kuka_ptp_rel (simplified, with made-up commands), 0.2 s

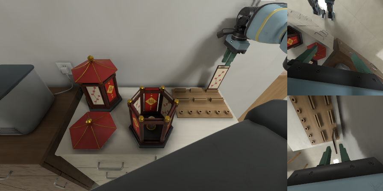R joints 118 59 -116 40 -75 88 -88, 487 -658 225, 0 1 -100, 92 -38 0, 27. L joints 125 56 -75 132 -56 105 -97, 269 226 372, 0 0 -100, 0 100 0, 110. Torso joints 501. Base. Head -23 46. Camera 110 -31 577, 64 -27 -72, -39 -92 0

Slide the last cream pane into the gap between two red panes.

R: PTP_REL {A1 -0.39, A2 0.93, A3 0.09, A4 1.58, A5 -0.19, A6 -1.32, A7 0.68}
L: PTP_REL {A1 0.05, A2 -0.05, A3 0.02, A4 0.05, A5 0.06, A6 -0.02, A7 0.11}
